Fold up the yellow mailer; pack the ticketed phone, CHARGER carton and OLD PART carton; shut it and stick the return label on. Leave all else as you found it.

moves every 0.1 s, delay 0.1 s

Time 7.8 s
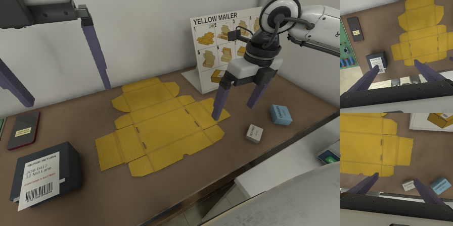C547 R549587332498600498592502540128e616532297 L450548307500600500592500539128e403493250

R499498503503497496500
R499498503502498497500
R500498502501498498500e496494503
R500498502501499498500
hold
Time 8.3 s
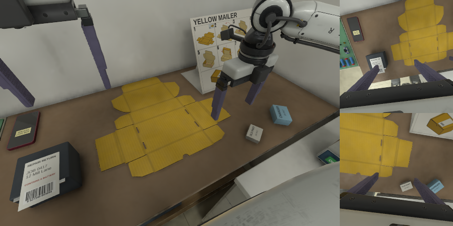C547 R549585333504600502589495545128e613529300 L450548307500600500592500539128e403493250

hold
R500505500500500500460 L506517494500499500460
R500510500500500500460 L512533488500499501460
R500512500500500500460 L514539486499499501460
R500512500 L515539486499498501500
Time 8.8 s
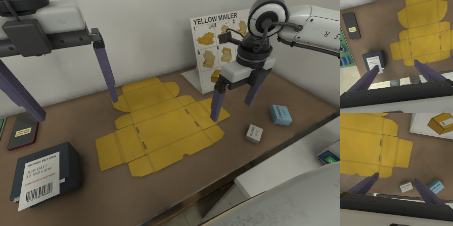C547 R549588334505600502589494545128e613529300 L453557304499600500592501540118e402495251

R500511500500500501460 L515539486499498501460
R500511500500500500460 L515538486499499501460
R500511500500500500460 L514538486500499501460
R500511500500500500460 L514539486500499500460e504509508
R501512500500500500460 L513539487499499500460e506509510
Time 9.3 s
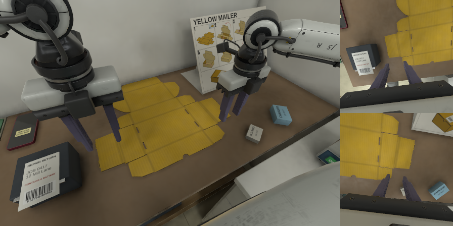C547 R549595334505600502589495544026e613531300 L462581296497600499590504543048e402502256

R500512500500500500474 L512540489499498501460
R500511500 L508542493500498501460
R500510500 L505540496500499500460
R500506500 L502524498500500500478
L500507499
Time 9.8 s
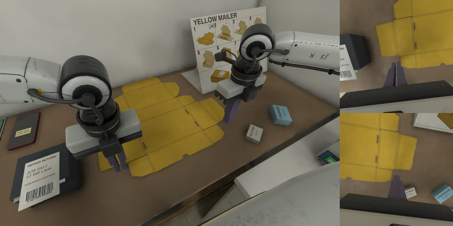C547 R549600334505600502589495544000e614532300 L466600292495600497589506545006e405509261

L500500500
hold
hold
hold
R499512499 L500511499
R498523498 L501522499
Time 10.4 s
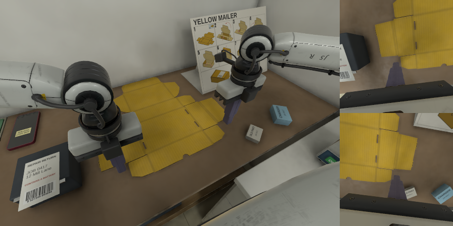C547 R549601334505600502589495544000e613532300 L466601292495600498589505545000e405511262

R499521499 L501521499
R500512500 L500513500
R500506500 L500506500
hold
hold
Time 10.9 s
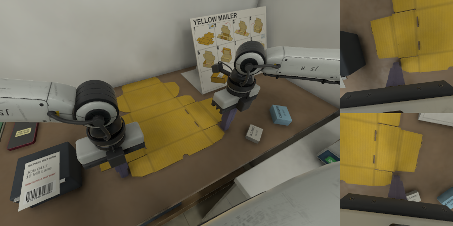C547 R548609333505600502589495544000e613534301 L466609292495600498589505545000e406514264

R500503500 L500503500
R500504500 L500504500
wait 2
R497503500 L503503502
R495501499 L505501504
R493501498500499501500 L507501505
R493500498 L505500504e505497502
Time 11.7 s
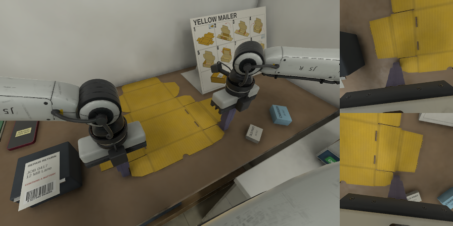C547 R547608333505600503589494545000e612534301 L467609293495600497589506545000e407514265

R495496498 L504496502
R496492499 L504492502
R495488498 L505488503
R494486497 L506485503
R492485496 L508484504
